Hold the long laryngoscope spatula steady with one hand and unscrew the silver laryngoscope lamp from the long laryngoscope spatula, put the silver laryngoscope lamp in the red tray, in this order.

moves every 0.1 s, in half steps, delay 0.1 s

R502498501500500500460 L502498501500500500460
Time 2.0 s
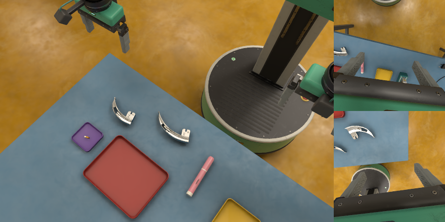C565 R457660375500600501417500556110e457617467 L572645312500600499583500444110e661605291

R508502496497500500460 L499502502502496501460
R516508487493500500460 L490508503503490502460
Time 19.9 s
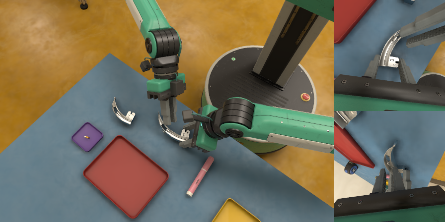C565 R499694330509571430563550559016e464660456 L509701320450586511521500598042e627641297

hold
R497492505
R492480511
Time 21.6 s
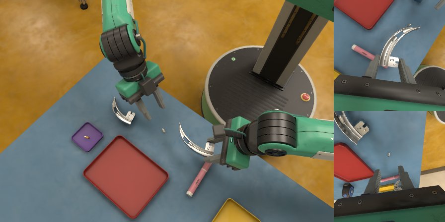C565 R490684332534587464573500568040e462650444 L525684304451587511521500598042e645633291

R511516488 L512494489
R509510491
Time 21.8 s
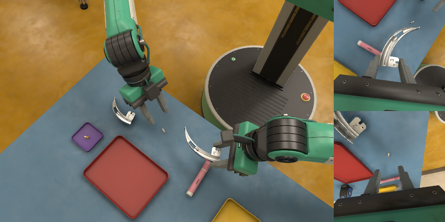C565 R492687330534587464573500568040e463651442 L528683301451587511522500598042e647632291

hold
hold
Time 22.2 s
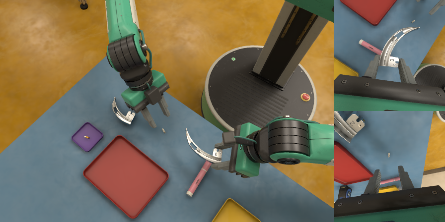C565 R492689329534587463573500568040e463652441 L528683300451587511521500598042e648632291

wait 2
L500500503
hold
L502498501
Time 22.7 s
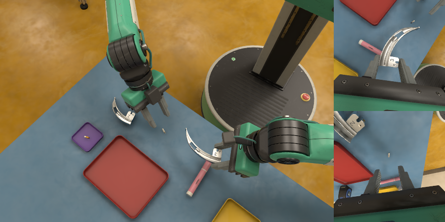C565 R492688329534587463573500568040e463652441 L528683301451587511521500598042e648632291

hold
R503498500500502500481
R507500497500506500500
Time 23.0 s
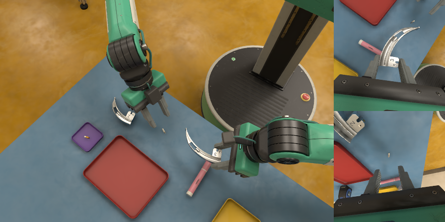C565 R492688329534587463573500568040e463652441 L528683300451587511521500598042e648632291

R510504492500512500500
R514512488500518500500
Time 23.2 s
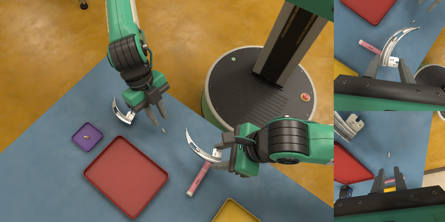C565 R493689329533587463574500567021e463652441 L528683300451587511521500598042e648632291

R515520486500520500500
R514526488500518500500
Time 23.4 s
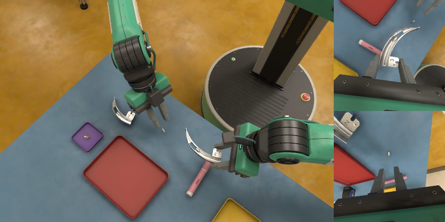C565 R494690327531587461579500562021e464653441 L528683300451587511521500598042e648632291

R511526491500512500500
R505520496500506500500
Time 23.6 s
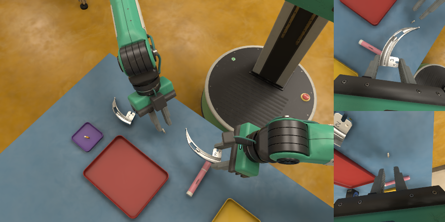C565 R495693326528587459583500556021e464655440 L528683300451587511521500598042e648632291

R503512500
R502506501
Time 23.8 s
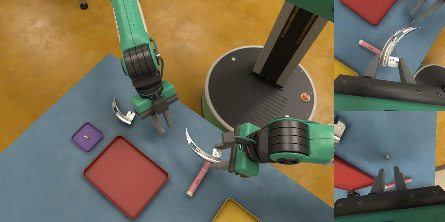C565 R496696325527587458584500554021e465656440 L528683300451587511521500598042e648632291

hold
hold
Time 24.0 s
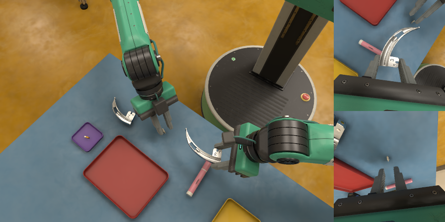C565 R496697325527587458584500554021e465656440 L528683300451587511521500598042e648632291

hold
R502502501
R502508501499502502500
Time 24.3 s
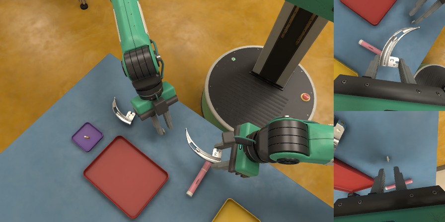C565 R496697325527587458584500554021e465656440 L528683300451587511521500598042e648632291

R503516502
R502520504500502500500e502502501
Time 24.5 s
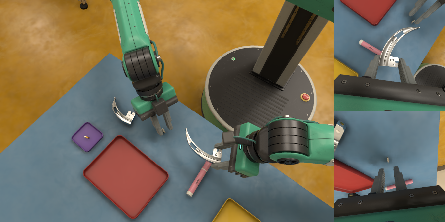C565 R496698325526587458585500553021e465657440 L528683300451587511521500598042e648632291

R502516504
R502510501
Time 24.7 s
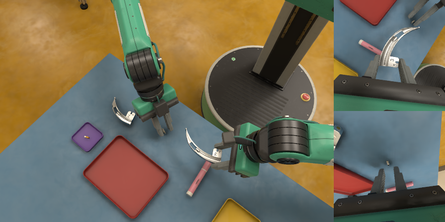C565 R496700325526587458585500553021e465657440 L528683300451587511521500598042e648632291

hold
hold
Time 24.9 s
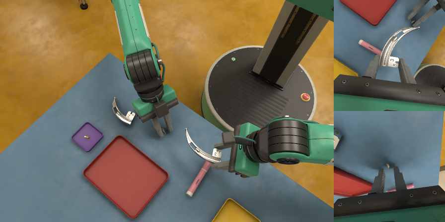C565 R496702326526587458585500553021e465657441 L528683300451587511521500598042e648632291

hold
R502500501
R502506501
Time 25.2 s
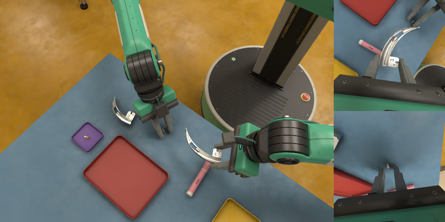C565 R496702325526587458585500553021e465657440 L528683300451587511521500598042e648632291

R502510501
R502510501
